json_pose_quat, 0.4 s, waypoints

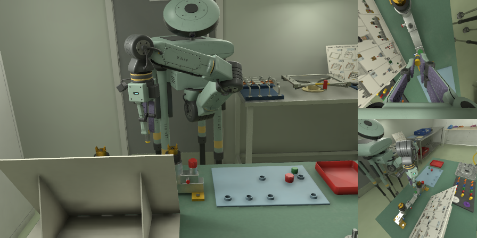R 625 -309 1087, 0 1 -100, -79 62 1, 12. Base. Camera 1548 -450 1425, -92 24 -32, 27 96 -5
{"arm": {"position": [0.625, -0.309, 1.087], "rotation": [0.001, -0.437, 0.900, 0.004], "gripper": 0.012}, "base": [0.000, 0.000, 0.000]}

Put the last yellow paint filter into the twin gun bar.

{"arm": {"position": [0.594, -0.387, 1.043], "rotation": [0.000, -0.488, 0.873, -0.002], "gripper": 0.009}}
